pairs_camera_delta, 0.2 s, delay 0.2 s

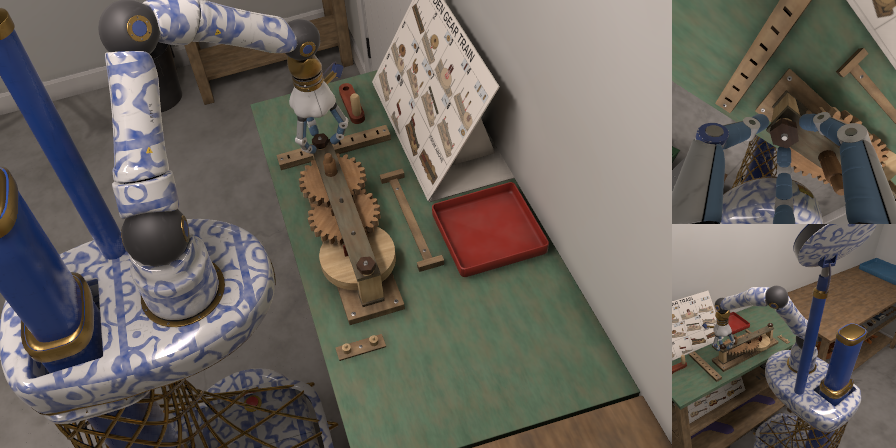R -34 -178 1652, 13 65 75, 42 65 -63, 41, tips 0 -29 147, 25 14 146, -24 14 147. Base. Camera 2092, -13 -65 -75

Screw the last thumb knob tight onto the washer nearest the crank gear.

position x=+0 y=+0 z=-1 rotation rx=-7.1 ry=-34.9 rz=-40.7 grip=+1 thumb thumb_x=+0 thumb_y=+0 thumb_z=+0 index index_x=+1 index_y=+0 index_z=+0 middle middle_x=+0 middle_y=+0 middle_z=+0 | base forward=+0 left=+0 turn_left=+0.0
